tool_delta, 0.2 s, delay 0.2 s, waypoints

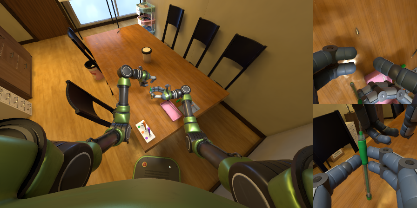R -33 588 490, -93 9 36, 37 14 92, 5, tips 0 -12 145, 12 10 147, -12 10 146. L -51 586 565, 30 90 33, 93 -35 11, 21, tips 0 19 129, 12 -19 131, -12 -19 131. Base. Camera 741, 0 84 54, 100 0 0

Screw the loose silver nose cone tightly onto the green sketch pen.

R500499500500500500495t500516493i500485493m500488495 L505491608534472503501t500500500i500500500m500500500 B500500500
